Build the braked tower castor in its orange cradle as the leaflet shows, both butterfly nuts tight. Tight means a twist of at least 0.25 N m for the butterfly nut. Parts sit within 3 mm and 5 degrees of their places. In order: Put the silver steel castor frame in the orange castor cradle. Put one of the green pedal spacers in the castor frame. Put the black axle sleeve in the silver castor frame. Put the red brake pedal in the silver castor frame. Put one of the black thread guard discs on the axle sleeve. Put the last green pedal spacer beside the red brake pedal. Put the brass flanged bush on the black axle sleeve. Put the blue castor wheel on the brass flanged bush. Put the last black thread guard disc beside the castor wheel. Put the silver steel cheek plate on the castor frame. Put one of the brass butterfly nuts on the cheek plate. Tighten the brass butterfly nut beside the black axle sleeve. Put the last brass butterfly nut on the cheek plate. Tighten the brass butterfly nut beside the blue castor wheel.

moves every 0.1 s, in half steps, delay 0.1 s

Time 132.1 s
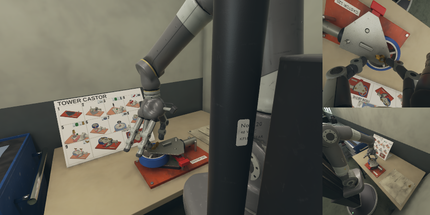C518 R494577402500600500440500420048t500464676i530624657m500536678r470625657e554458341

R489508487t500505499i500498502m500491498r500497503
R489508487t500513497i500493506m500481495r500493506
R492506489t500515496m500478494
R496504491t500501501i500502498m500502502r500502498
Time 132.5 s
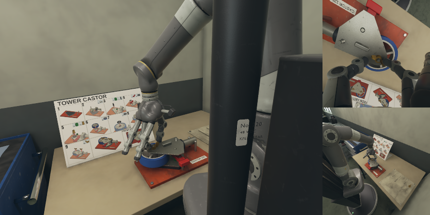C518 R492578399500600500440500420025t500473674i530619661m500521675r470619661e554458342

R497502496500506500500t500503502m500509503
R498500499500540500500t500499503
R500500500500578500500t500502501
R500500500500594500500m500495499
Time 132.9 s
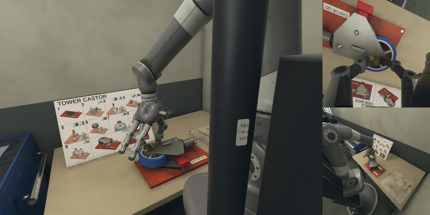C518 R492578399500600500419501442033t500473676i530624657m500530678r470624657e554458342

R501500498500598500500t500511496i500495504m500481494r500495504
R501500498499598502500t500519493i500493506m500469489r500493506
R505502491499598502500t500522491i500492506m500463485r500492506
R504498500500598500500t500518493i500492506m500472489r500492506
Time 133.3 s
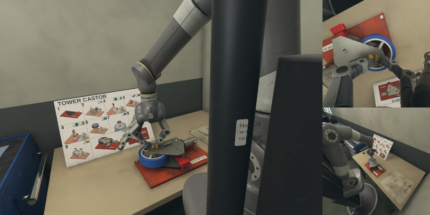C518 R491579399500600500401500512009t500482673i530618662m500515674r470618662e554458342

R501498503500598500500t500517493i500492506r500492506
R502498501500598500500i500492505m500478491r500492505
R502500501500596500500t500514495i500492505m500483494r500492505
R502500501500586500500i500492505m500481493r500492505
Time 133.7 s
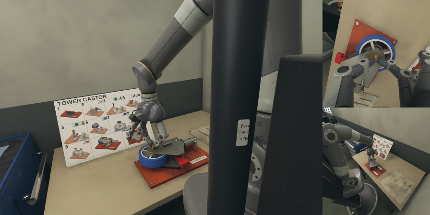C518 R492579399500600500435500576009t500482674i530609668m500515674r470608669e554458342

R502500501500574500500t500512495i500492505m500484494r500492505
R500500500500566500500t500511496i500492504m500485495r500492505
R500500500500558500500t500510497i500491504m500488496r500491504
R500500500500536500500t500509497i500493504m500490497
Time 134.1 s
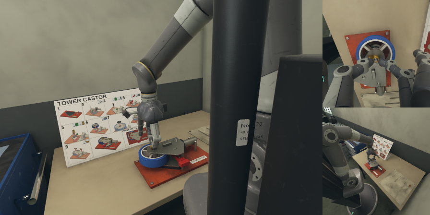C518 R492578399500600500478500597011t500481674i530599674m500516675r470599674e554458342

Rt500508497m500491497r500495502
R500502500t500506497m500493498
Rt500505498m500495499
R500502500500506500500t500504498m500497499
R500502500500518500500m500498500
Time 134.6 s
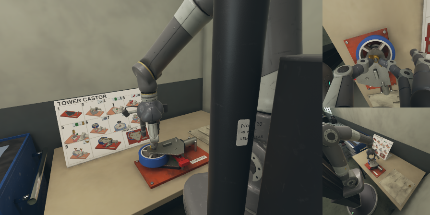C518 R492578399500600500482500598011t500481674i530595676m500516675r470594676e554458342

R500502500499532502500
R500502500499542502500t500506498m500494498
R500502500500544500500t500508497m500490496
R500502500500530500500t500509497m500489496
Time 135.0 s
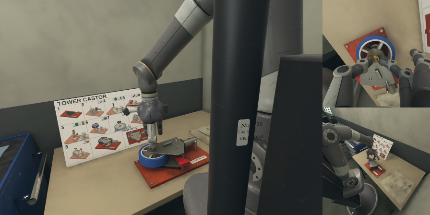C518 R492578399500600500504500600014t500480675i530595677m500518676r470594676e554458341

Rm500488496
R500502500498508499500t500510497
Rt500510496
Rm500487495
